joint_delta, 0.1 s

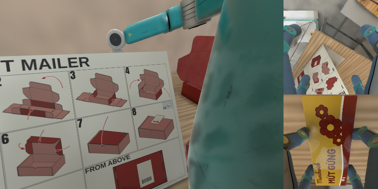R joints 60 75 -72 97 -93 73 26, 455 -409 858, 1 0 -100, -99 -17 -1, 80, tips 0 -47 123, 45 0 123, 0 46 123, -46 0 123. L joints 110 71 -83 111 -63 90 106, 404 235 1128, 2 -1 -100, 71 71 0, 113, tips 0 63 123, 63 0 123, 0 -63 123, -64 0 123. Torso joints 444. Base. Head -57 27. Camera 126 -77 1066, 48 -75 -45, -84 -54 0

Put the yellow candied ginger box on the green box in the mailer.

R479580507599506488622485t500522496i466500490m500465490r535500490 L498501499503498497501501t500500500i500500500m500500500r500500500 T502 B500500500 E501500
